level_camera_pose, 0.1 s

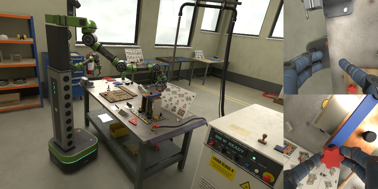R 249 582 1675, 0 100 -1, -98 0 20, 33, tips 0 -25 144, 12 24 146, -12 26 146. L -545 645 2207, -26 96 -12, 87 29 40, 30, tips 0 24 146, 12 -23 147, -12 -23 147. Base. Camera 1617, 4 36 93, 100 -10 0
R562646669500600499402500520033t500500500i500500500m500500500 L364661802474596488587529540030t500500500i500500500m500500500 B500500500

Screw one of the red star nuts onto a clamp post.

R562647669500600499402500520018t500521493i500481493m500480494
